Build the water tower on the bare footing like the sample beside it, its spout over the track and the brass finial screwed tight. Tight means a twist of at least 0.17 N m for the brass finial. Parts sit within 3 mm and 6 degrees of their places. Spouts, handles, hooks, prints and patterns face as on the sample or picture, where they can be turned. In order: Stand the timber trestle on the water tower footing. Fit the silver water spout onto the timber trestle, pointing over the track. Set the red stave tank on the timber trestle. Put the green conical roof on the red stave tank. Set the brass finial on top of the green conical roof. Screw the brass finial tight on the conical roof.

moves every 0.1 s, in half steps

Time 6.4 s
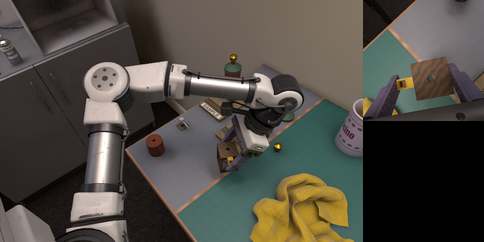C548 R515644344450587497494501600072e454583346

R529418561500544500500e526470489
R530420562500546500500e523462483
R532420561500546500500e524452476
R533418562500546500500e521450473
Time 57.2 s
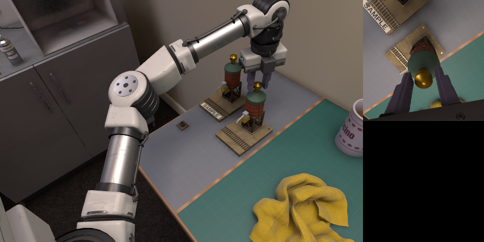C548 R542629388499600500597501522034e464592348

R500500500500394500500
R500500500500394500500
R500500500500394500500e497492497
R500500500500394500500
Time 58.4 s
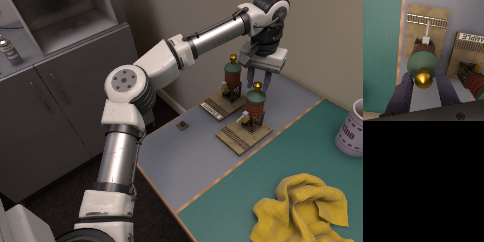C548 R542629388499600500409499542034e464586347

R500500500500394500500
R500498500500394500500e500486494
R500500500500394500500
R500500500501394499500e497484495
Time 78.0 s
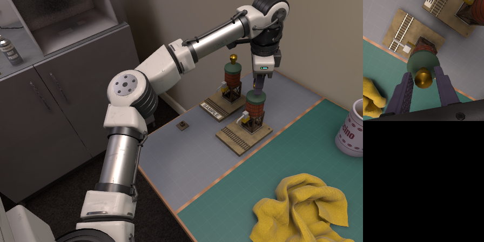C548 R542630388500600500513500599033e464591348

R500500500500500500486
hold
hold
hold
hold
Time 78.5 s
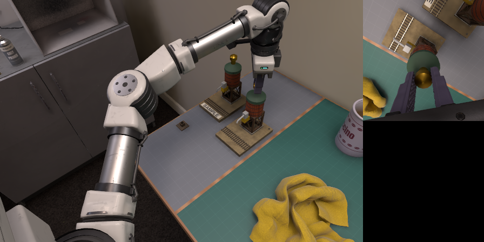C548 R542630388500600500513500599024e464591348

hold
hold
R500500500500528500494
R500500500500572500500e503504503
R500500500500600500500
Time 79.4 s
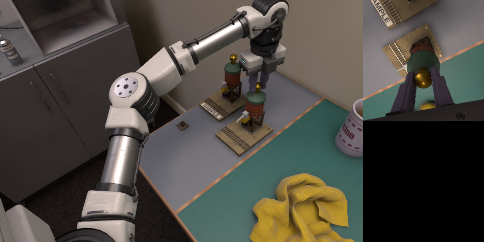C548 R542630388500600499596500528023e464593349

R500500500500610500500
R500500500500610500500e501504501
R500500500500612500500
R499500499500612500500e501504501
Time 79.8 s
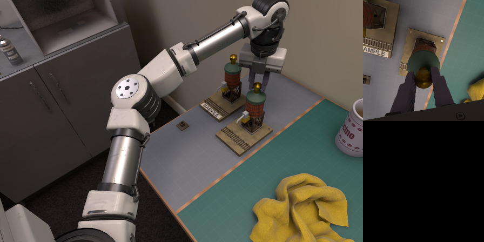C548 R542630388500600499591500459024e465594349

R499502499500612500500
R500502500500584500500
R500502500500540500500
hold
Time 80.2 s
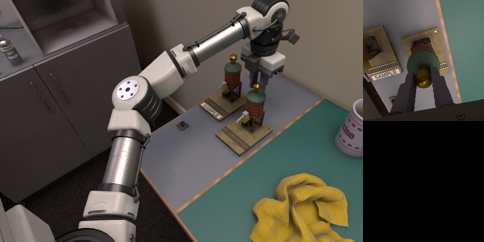C548 R542630388499600500554500416023e465596349

hold
R500500500500502500522
hold
hold
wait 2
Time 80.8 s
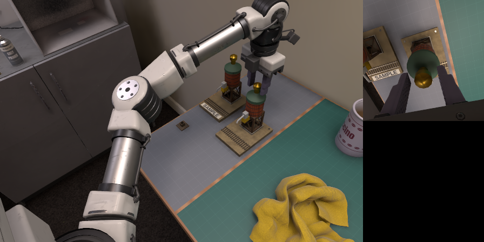C548 R542630388499600500554500416045e465596349

hold
R500496500
R500480500500494500500e504482496
R499456499500488500500e505470491
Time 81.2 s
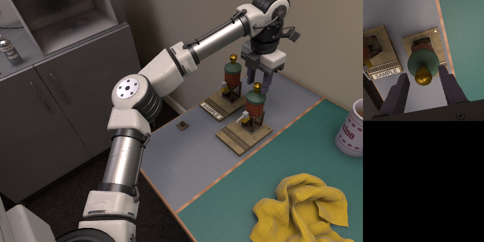C548 R542627388499600500556500417045e465594349

R495432493500478500500e508462488
R491420486500470500500e504458487
R480432474500468500500e487464491
R473452468500470500500e470474495
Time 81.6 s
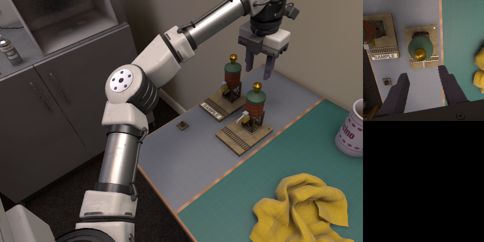C548 R539612384500600500572500431045e465586347

R476470470500476500500
R483482480500482500500
R491494489
hold
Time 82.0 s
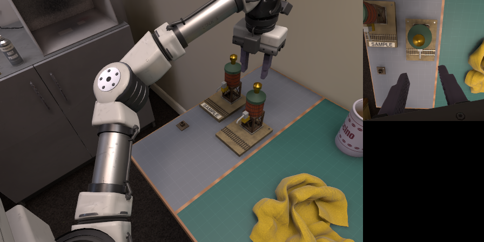C548 R536609380500600500579500439045e460584346

R500500500
hold
hold
hold
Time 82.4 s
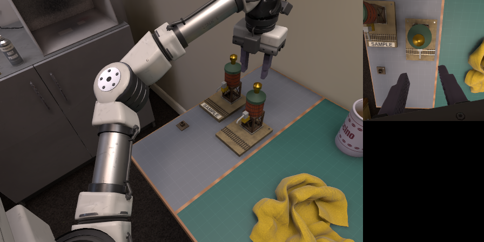C548 R536609380500600500579500439045e460584346

hold
hold
hold
hold
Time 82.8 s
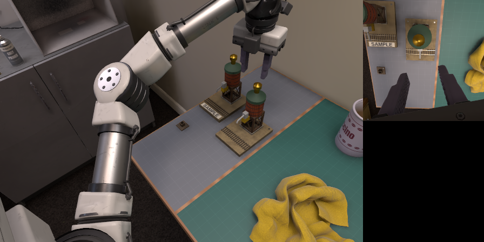C548 R536609380500600500579500439045e460584346

done
